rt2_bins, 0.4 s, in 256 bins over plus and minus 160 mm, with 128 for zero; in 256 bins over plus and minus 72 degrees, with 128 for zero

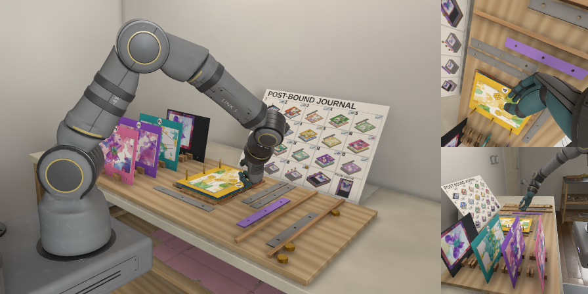R 481 -101 930, 45 86 -25, -1 -27 -96, 12, tips 13 27 104, 18 52 105, 4 51 105. Base. Camera -280 -631 1254, 75 60 -28, 64 -77 5

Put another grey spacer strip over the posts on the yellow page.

0 128 128 130 128 128 128 218 128 128 128 128 128 128 128 128 128 128 128 128
